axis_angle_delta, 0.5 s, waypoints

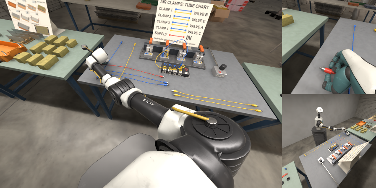R 799 -174 -3, 36 35 -87, 69 -72 -1, 8, tips 18 30 106, 18 63 108, 6 43 74, -10 40 66, -21 39 60. Base. Camera 103 -48 503, 43 -38 -82, -59 -80 6

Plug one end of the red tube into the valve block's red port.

position: 0.1 0.0 -0.5; rotation: -0.06 -0.73 -0.68 0.1; gripper: 0.0; thumb: 0.0 0.4 0.0; index: 0.1 -0.8 0.0; middle: 0.0 0.0 0.0; ring: 0.0 0.0 0.0; little: 0.0 0.0 0.0
base: 0.0 0.0 0.0
